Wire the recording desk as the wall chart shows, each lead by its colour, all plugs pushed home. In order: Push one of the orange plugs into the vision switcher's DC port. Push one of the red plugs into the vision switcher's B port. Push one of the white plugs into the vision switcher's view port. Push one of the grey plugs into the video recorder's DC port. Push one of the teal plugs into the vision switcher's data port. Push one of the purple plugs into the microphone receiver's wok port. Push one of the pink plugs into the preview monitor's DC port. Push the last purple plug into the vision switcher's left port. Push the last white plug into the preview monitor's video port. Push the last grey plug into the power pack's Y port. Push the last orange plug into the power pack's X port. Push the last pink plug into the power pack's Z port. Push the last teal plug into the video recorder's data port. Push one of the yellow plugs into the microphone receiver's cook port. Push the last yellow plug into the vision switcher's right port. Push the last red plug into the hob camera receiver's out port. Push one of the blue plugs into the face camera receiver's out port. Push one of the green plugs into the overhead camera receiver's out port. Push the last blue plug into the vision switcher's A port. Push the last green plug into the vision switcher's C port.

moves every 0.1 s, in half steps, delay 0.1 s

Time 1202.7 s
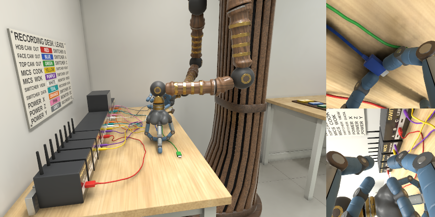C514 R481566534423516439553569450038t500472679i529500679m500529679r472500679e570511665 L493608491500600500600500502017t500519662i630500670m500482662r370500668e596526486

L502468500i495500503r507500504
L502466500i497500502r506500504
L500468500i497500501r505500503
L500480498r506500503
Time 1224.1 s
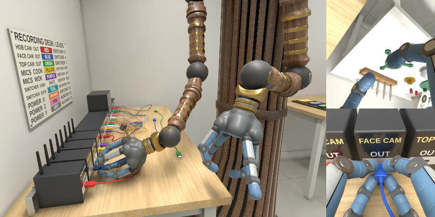C514 R438598412407536491518565573019t500481679i519499679m500519679r481501679e543520500 L538578365465591476593536502032t500526663i644500660m500474663r354500658e638524453

R496500502
R496502502501500496500
R496502502500500493500r507499497
R497502505500500493500i494501497m500494497
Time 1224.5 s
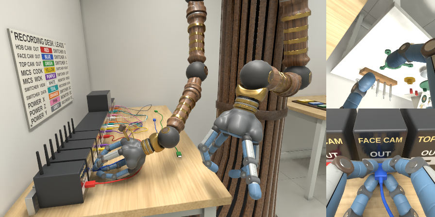C514 R438598412408537491519565573019t500481679i518499679m500519679r481501679e543519499 L538578365465591476593536502032t500526663i644500660m500474663r354500658e638524453

R495502504500500493500t500505498m500493497r508499497
R496502502502500494500
hold
hold
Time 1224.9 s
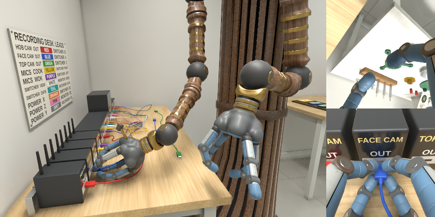C514 R438599412409541491522564574019t500481679i518499678m499520679r481501680e543519499 L538578365465591476593536502032t500526663i644500660m500474663r354500658e638524453

R497502505
R497504505t500508496i488501494m501487493r514499492
R494504506t500514493i480501489m501479488r522499487
R491504503t500517490i476501485m501474484r527499483
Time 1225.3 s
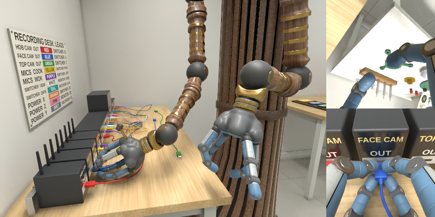C514 R437599412409541491522564574019t500482679i517499678m499520679r481502679e543519499 L538578365465591476593536502032t500526663i644500660m500474663r354500658e638524453

R488504504
R486506503
R484506502m501475485
R483508503
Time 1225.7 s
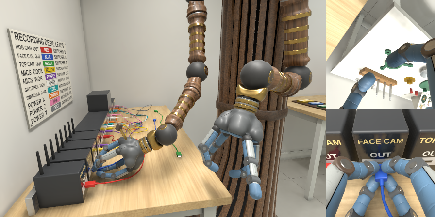C514 R437598412409541491522564574015t500484677i516499677m498518678r484505678e543519499 L538578365465591476593536502032t500526663i644500660m500474663r354500658e638524453

R483508503
R482508502
R483508503
hold
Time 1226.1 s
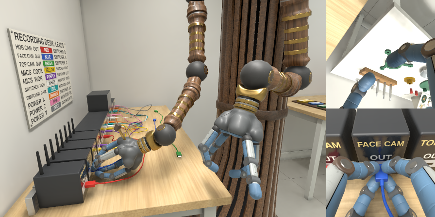C514 R435599412409541491522564574014t500484677i516499677m497518678r484505678e542519498 L538578365465591476593536502032t500526663i644500660m500474663r354500658e637524452

hold
R498502503t500513493i479501488m503478487r521495487
R505498503t500510495i483501491m503482490r518495490
R505498503t500508496i485501493m503485492r515495492
Rt500508496i487501493m503486492r514496492
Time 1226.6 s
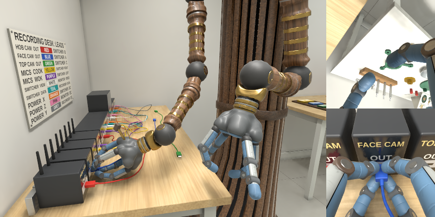C514 R435598412409541491522564574015t500484678i516499678m497518678r484505678e542519499 L537578365465591476593536501032t500526663i644500660m500474663r354500658e637524452

R502498504t500504497i492502495m503491494r509496494
R501498503t500496500i503502499m503501498r498496498
Rt500491501i510502501m503508500r491496500
Rt500490502i511502502m503509501r490496501
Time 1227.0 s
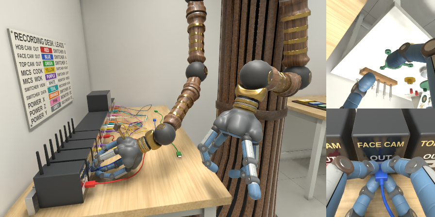C514 R435598412409541491522564574017t500482677i517498677m497519678r483505678e542519499 L537578365465591476593536502032t500526663i644500660m500474663r354500658e638524453

Ri510502502m503508501r490496501
Ri504501501m501504501r496498501
R502496504m500501500
R505494503i499500500m500499500
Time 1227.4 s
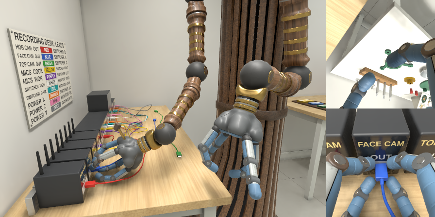C514 R436598412410542491522564574034t500474679i528500679m500528679r472500678e543519499 L538578365465591476593536502032t500526663i644500660m500474663r354500658e638524453

R512492503t500499500r501500500
R517488504
R523484506t500501500
R524482507t500501500
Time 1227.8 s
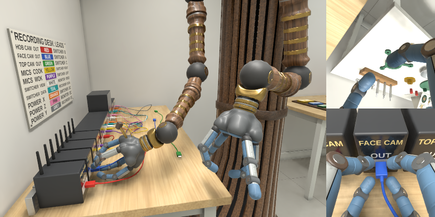C514 R438597412410542491522564574035t500472679i527500679m500527679r473500679e544520501 L537578365465591476593536502032t500526663i644500660m500474663r354500658e638524453

R516488506
hold
R501500503
hold
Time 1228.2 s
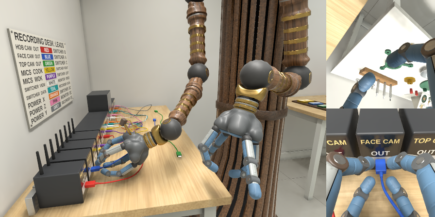C514 R441595413410542491522564574034t500473679i527500679m500527679r473500679e545521504 L538578365465591476593536502032t500526663i644500660m500474663r354500658e638524453

hold
R518496505t500498500i501500500m500502500r498500500
R536492507i502500500
R560488507
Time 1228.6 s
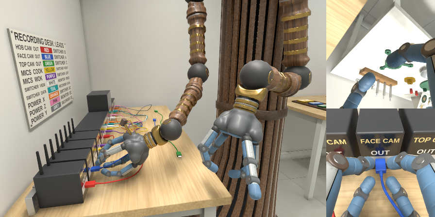C514 R443595413410542491522564574035t500473679i527500679m500527679r473500679e546522505 L537578365465591476593536502032t500526663i644500660m500474663r354500658e638524453

R578486506
R590482505
R594476507498500499500
R582462521487498494500
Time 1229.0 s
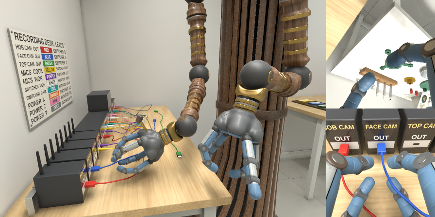C514 R459592414410542491522564574038t500471679i529500679m500529679r471500679e549524514 L538578365465591476593536502032t500526663i644500660m500474663r354500658e638524453

R564450538476496489500
R549448545471494486500
R542454542470492484500
R537460539470492484500e444498595
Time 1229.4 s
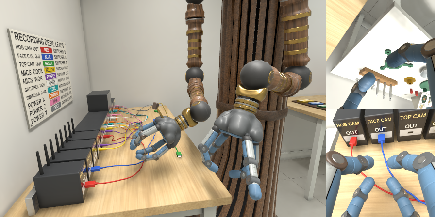C514 R474582419414546481524573564038t500471679i529500679m500529679r471500679e544527535 L538578365465591476593536502032t500526663i644500660m500474663r354500658e638524453

R534466535470494484500e441492588
R533470534467494485500
R530472534467492485500
R531476533468492483500
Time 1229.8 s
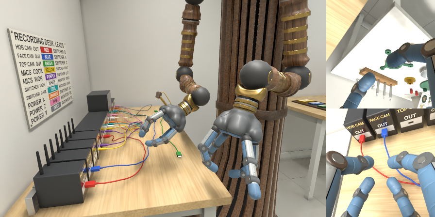C514 R482575427421550464531583547038t500471679i529500679m500529679r471500679e531526555 L537578365465591476593536502032t500526663i644500660m500474663r354500658e638524453

R529478532468492483500 L501498506i502500498
R529482532470492484500 L501502520506494499500t500499500i503500497
R528484531468492486500 L503504538512488496500
R526484529467492485500 L507506555517482492500i504500496
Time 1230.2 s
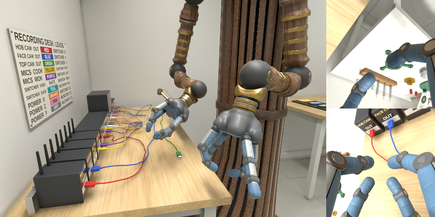C514 R489570433430549448539587529038t500471679i529500679m500529679r471500679e523521571 L537578367466591477593536504032t500526663i643500660m500474663r354500658e638524453

R527486528468492483500 L508508568520476492500
R527488528470492484500e473470554 L510508572521474490500
R527492528468492486500 L514508572521474487500i503500497
R528494526467490485500 L517506569519474486500
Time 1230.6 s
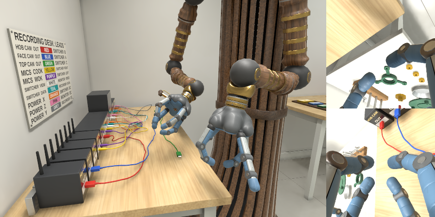C514 R495567438439542433548587510038t500471679i529500679m500529679r471500679e517515584 L539580380474596485593529524031t500525663i643500660m500474663r354500658e639524455

R528494526467490485500 L519504568518474488500
R525494527468492486500 L520500567516474487500
R527498525470492484500 L524498564513474484500i503500497
R528500523468490483500 L528498562513472484500
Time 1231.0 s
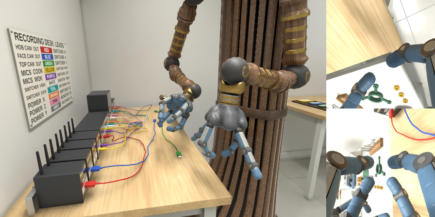C514 R501565443447531421558581493038t500471679i529500679m500529679r471500679e516509595 L543581395486599493588516545031t500525663i642500661m500474663r354500658e640523457

R523500523468492486500e481484518 L529498558511472483500
R519500518476494489500e477488509 L522496546507478486500i503500497
R514500512482494491500e483492503 L518496531505486489500
R508500506 L511498517i503500497
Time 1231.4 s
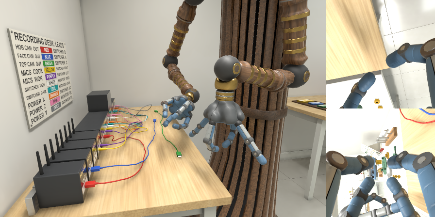C514 R507565448455517412568570479038t500471679i529500679m500529679r471500679e512506599 L550580409499600499577502564031t500525663i641500662m500474663r354500658e641523460

Li503500497
R503498499 Li503500497
Li503500497
Li503500497
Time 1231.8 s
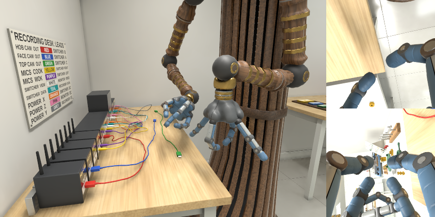C514 R507565449457516411569569479038t500471679i529500679m500529679r471500679e512506599 L550580410500600500576500565031t500525663i639500664m500474663r354500658e641523460

Li504500496
R503500499 L502500497
R504500498 Li506500495
hold
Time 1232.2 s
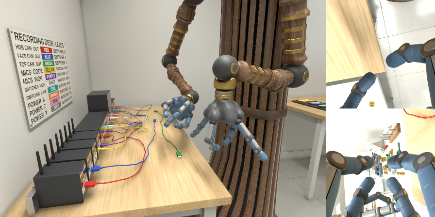C514 R507565448457516411569569479038t500471679i529500679m500529679r471500679e512506599 L550580410500600500576500565031t500525663i637500665m500474663r354500658e640523460

hold
Li505500496
Li505500496
Li505500496 B500500496
Li505500496 B500499485
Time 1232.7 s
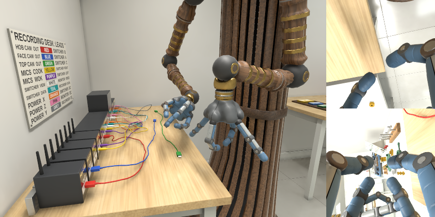C514 R507565448457516411569569479038t500471679i529500679m500529679r471500679e512506599 L550580410500600500576500565031t500525663i641500662m500474663r354500658e640523460

B499497469
L502498501500498500500 B498495454
Li502500498 B498494442
B498493435
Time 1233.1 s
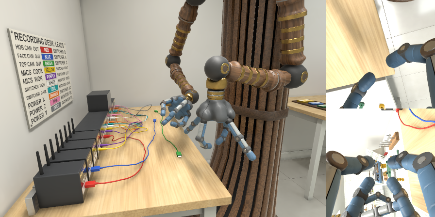C514 R502565459447516417566569471038t500471679i529500679m500529679r471500679e525506611 L540580416500600500582500557031t500525663i644500659m500474663r354500658e634523457

L502500501 B498493432
L503500499 B498493433
B498494439
B498495449
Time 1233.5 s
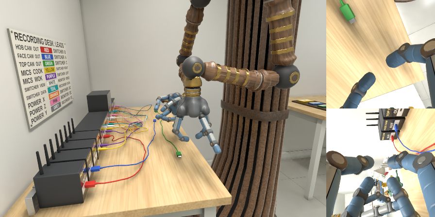C514 R495565480433516427560569460038t500471679i529500679m500529679r471500679e542506623 L525580431500600500591500541031t500525663i644500659m500474663r354500658e626523454

B499496462
B500498478
hold
hold
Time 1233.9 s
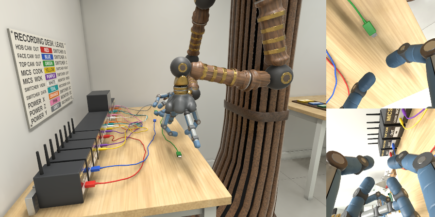C514 R493565494425516436555569453038t500471679i529500679m500529679r471500679e556506630 L517580442500600499595500530031t500525663i644500659m500474663r354500658e619523452

hold
hold
hold
L501516504500506500500
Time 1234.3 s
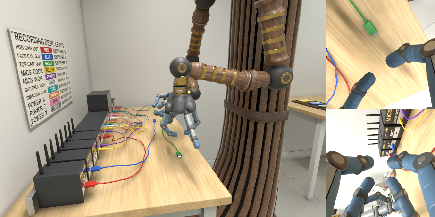C514 R492565494425516436555569453038t500471679i529500679m500529679r471500679e556506630 L517580441500600500595500530031t500525663i644500659m500474663r354500658e619523452

L498538510500514500500
L497554514500520500500
L499562516500522502500
L502552513500518502500
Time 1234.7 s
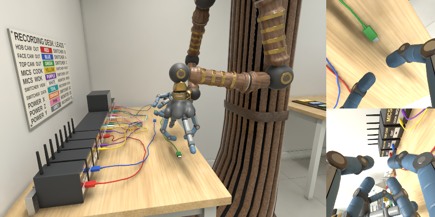C514 R492565494425516436555569453038t500471679i529500679m500529679r471500679e556506630 L516588443501600500598499521031t500525663i644500659m500474663r354500658e619523451

L502536509502514502500
L503518505
hold
hold
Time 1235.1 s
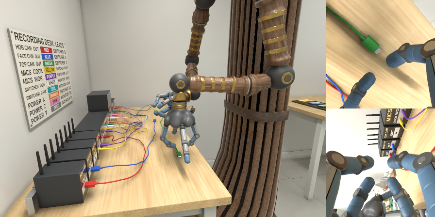C514 R492565494425516436555569453038t500471679i529500679m500529679r471500679e556506630 L516597445500600500599500510031t500525663i644500659m500474663r354500658e620522450

hold
L501512506500502500500
L499528514500504500500
L499540518500504500500
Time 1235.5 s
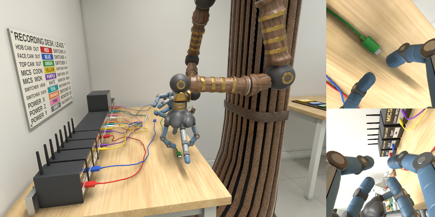C514 R492565494425516436555569453038t500471679i529500679m500529679r471500679e556506630 L516598446500600500599500510031t500525663i644500659m500474663r354500658e620523450

L499544516500504500500
L500538510
L501528504
L502522500500500502500
